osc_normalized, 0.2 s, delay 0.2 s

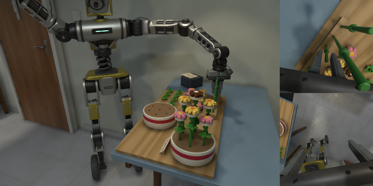R 401 -268 552, 0 0 -100, 0 -100 0, 110. L 452 566 132, 0 0 -100, -21 -98 0, 22. Base. Camera 1354 -16 572, -90 16 -40, 19 98 -4

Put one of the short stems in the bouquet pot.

[0.000, 0.000, 0.000, 0.000, 0.000, 0.000, -1.00, 0.000, 0.000, 0.011, 0.000, 0.000, 0.000, 0.89, 0.000, 0.000, 0.000]
